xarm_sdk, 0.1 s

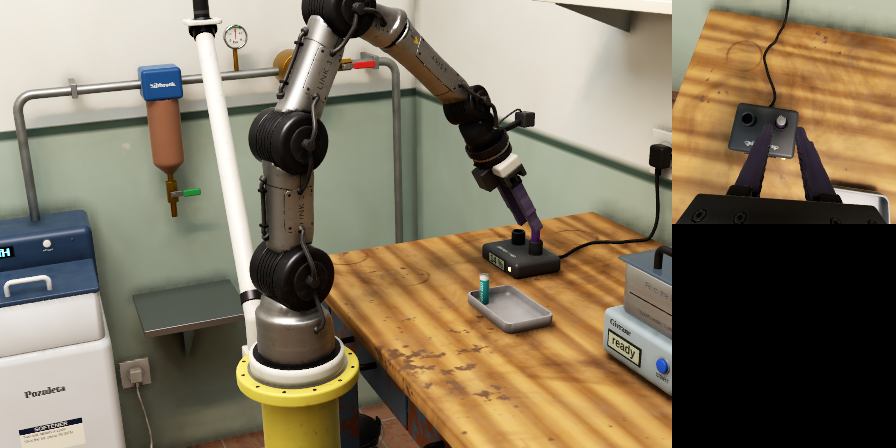R 442 116 94, 49 3 -87, 7 -100 0, 31. Camera -290 -1074 559, 30 90 -32, 94 -33 -4
arm.set_servo_cartesian([442.2, 115.6, 93.5, -179.9, -29.7, 3.7])
arm.set_gripper_position(325)

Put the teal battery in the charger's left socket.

arm.set_servo_cartesian([401.5, 97.4, 104.6, -180.3, -29.4, 1.4])
